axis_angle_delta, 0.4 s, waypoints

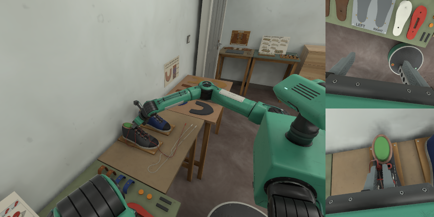R 834 -92 145, 62 -1 -79, -5 -100 -2, 13. L 456 533 367, 0 0 -100, 0 -100 0, 110. Base. Camera 314 599 817, 35 -76 -54, -91 -41 -2

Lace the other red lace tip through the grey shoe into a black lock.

right position: -0.9 0.1 1.1; rotation: -0.91 0.40 -0.14 0.1
left position: 0.0 0.0 0.0; rotation: 0.74 -0.67 0.01 0.1
base: 0.0 0.0 0.0
